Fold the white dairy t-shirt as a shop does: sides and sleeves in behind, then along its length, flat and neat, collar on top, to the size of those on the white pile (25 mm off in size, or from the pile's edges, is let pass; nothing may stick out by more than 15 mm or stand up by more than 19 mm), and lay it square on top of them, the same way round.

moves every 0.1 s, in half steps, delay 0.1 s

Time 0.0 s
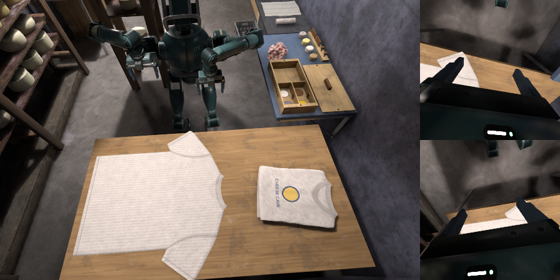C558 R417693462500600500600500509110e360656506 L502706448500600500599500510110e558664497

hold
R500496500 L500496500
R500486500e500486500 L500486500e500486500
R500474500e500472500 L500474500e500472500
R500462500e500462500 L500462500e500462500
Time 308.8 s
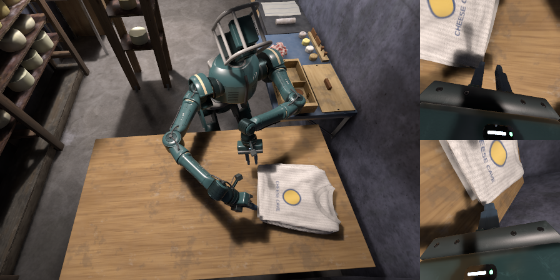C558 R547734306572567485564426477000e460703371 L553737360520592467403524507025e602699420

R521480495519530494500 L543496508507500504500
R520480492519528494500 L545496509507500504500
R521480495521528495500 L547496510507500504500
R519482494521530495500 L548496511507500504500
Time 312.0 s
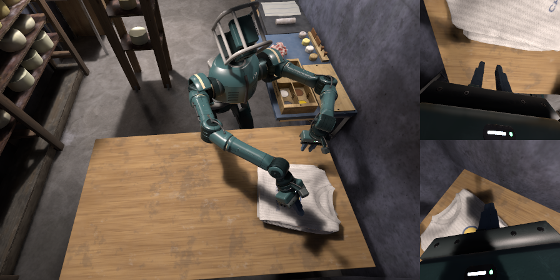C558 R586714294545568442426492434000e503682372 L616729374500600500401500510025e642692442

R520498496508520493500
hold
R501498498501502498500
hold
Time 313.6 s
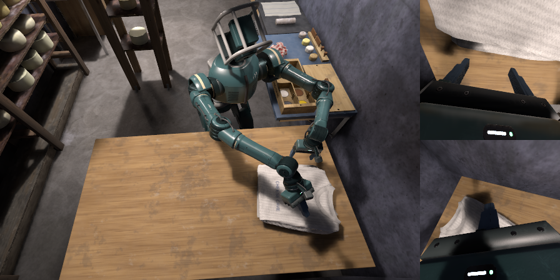C558 R590713293540569440417500445000e512683375 L614745371500600500401500510092e641699440

L500524491
L498524490
L498524490
L499522493
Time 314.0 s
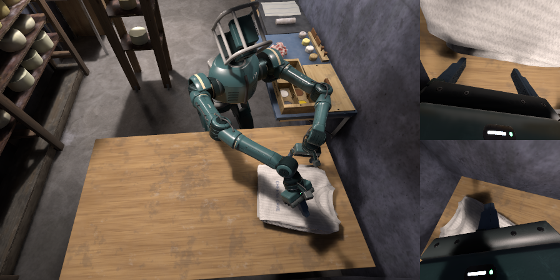C558 R590713293540569440417500445000e512683375 L614750369500600500401500510100e640701439

L500514496
hold
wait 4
L500498500
hold
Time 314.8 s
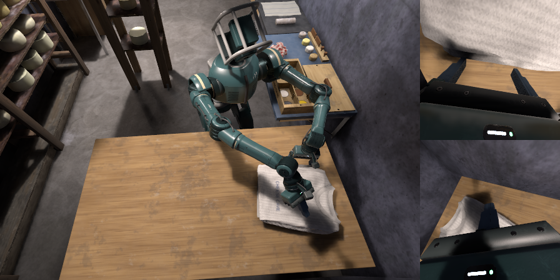C558 R590713293540569440417500445000e512683375 L614753368500600500401500511100e639703438

hold
hold
L499504493
L499510484
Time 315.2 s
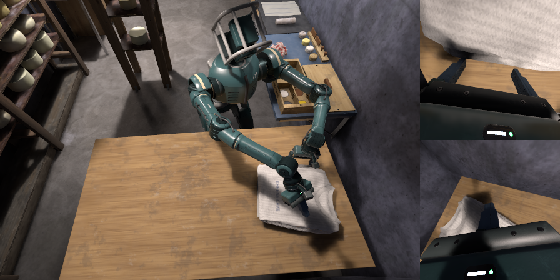C558 R590713293540569440417500445000e512683375 L614752368500600500401500510100e639703438

L498514481
L497512483
L499508484
L498506486
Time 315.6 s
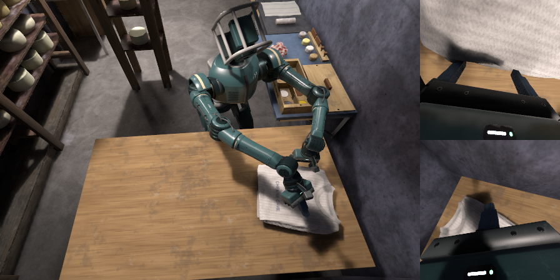C558 R590713293540569440417500445000e512683375 L614755364500600500401500511100e636704435

L498506486
L496508485
L497508483
L498508481
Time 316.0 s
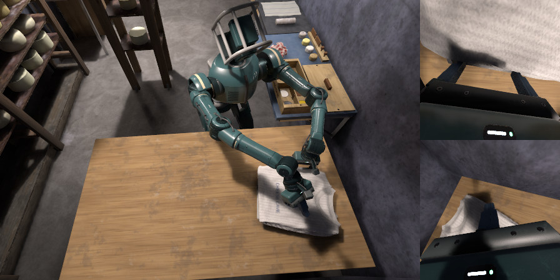C558 R590713293540569440417500445000e512683375 L613755361501600500401501510100e633704433

L498508481
L497506483
L496508480
L496508480
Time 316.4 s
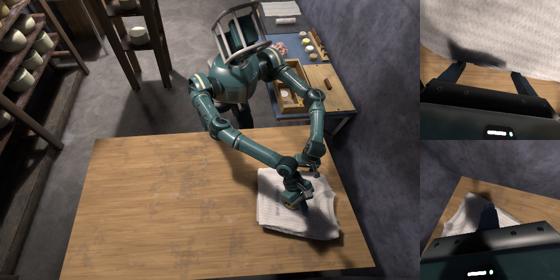C558 R590713293540569440417500445000e512683375 L613755358500600500401500511100e630704431

hold
hold
hold
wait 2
L499498497
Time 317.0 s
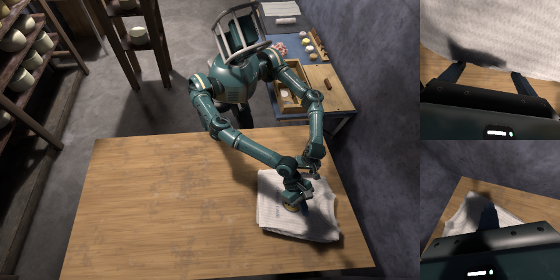C558 R590713293540569440417500445000e512683375 L613755356500600500401500511100e627703429

L501490498
L501482498
L499476502
L501466512
